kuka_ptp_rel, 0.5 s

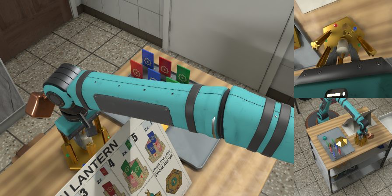R joints -31 20 84 0 76 15, 741 400 872, 0 0 -100, -27 96 0, 35. Base. Camera 259 492 1581, 54 -35 -77, -56 -83 -2

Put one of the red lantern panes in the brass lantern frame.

PTP_REL {A1 -0.04, A2 0.05, A3 -0.11, A4 -0.07, A5 0.22, A6 0.04}
GRIP(50.5)
